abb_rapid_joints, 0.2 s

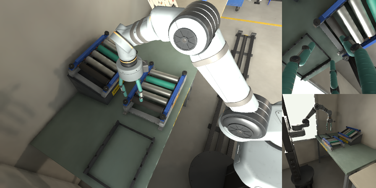R joints -26 33 35 86 -19 69 151, 611 22 215, 1 0 -100, 6 -100 0, 80. Torso joints 867. Base. Camera 331 377 799, 34 -49 -80, -88 -46 -10
MoveAbsJ [-26.4,33.0,34.9,85.9,-19.0,69.0,150.8], vmax, fine, tool0;
g_MoveTo 79.6;
Set_torso [866.6];
Set_base [0.0,0.0,0.0];

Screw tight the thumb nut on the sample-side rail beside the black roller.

MoveAbsJ [-26.4,33.0,33.8,86.5,-19.6,70.4,150.4], vmax, fine, tool0;
Set_base [0.0,-0.2,0.0];
